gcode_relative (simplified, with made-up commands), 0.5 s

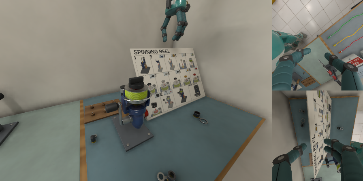R 395 -529 311, -4 2 -100, -96 29 4, 46, tips 0 -39 146, 12 25 146, -12 25 147. L 292 339 334, 1 0 -100, 85 53 0, 47, tips 0 27 145, 12 -26 147, -12 -48 147. Base. Head -46 26. Camera 173 -66 272, 63 -65 -43, -72 -70 0

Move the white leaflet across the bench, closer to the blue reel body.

T1 G91 G1 X-82.7 Y21.5 Z25.8 A0.0 B0.0 C0.0 S59.2
T1 M100 (index) 0.0 4.7 -0.8
T1 M100 (middle) 0.0 3.7 -0.8
